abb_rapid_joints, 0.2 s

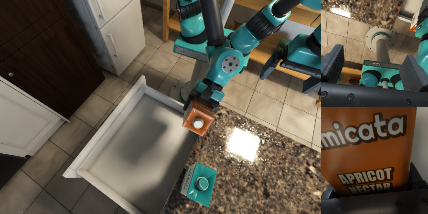R joints -32 40 109 -91 43 99, 674 46 1047, 68 -14 -72, -2 -98 18, 70. L joints -19 20 86 -19 82 24, 584 221 1226, 0 0 -100, 0 -100 0, 94. Camera 931 27 1549, -39 -19 -90, -41 91 -1
T_ROB_R: MoveAbsJ [-31.6,40.4,109.2,-90.9,42.9,99.1], vmax, fine, tool0;
T_ROB_R: g_MoveTo 70.4;
T_ROB_L: MoveAbsJ [-19.5,20.3,85.6,-19.1,81.6,23.5], vmax, fine, tool0;
T_ROB_L: g_MoveTo 94.0;

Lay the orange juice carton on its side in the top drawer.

T_ROB_R: MoveAbsJ [-31.0,41.1,104.4,-76.5,44.6,86.8], vmax, fine, tool0;
T_ROB_R: g_MoveTo 64.5;
